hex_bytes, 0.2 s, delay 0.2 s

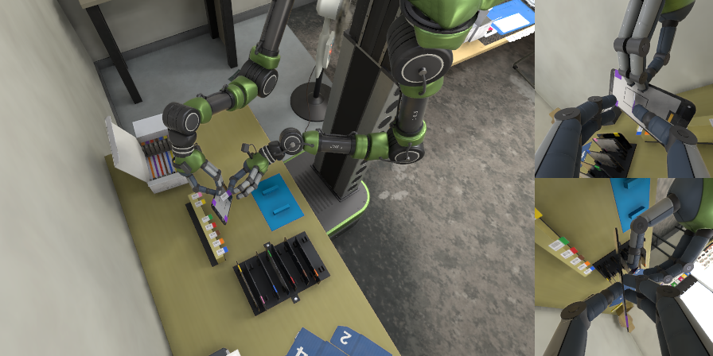R -151 935 441, 58 68 -45, 81 -52 28, 0, tips 0 -8 144, 12 5 146, -12 6 146. L -97 952 446, -56 -3 -82, -65 63 42, 22, tips 0 20 146, 12 -18 147, -12 -19 147. Base. Camera 1963, 0 89 46, 100 0 0

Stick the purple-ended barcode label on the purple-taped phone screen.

7EC81F80D7C783968FFFF8008008008008008008008008008007FA8027A680A802D59800800800800800800800800800800800800
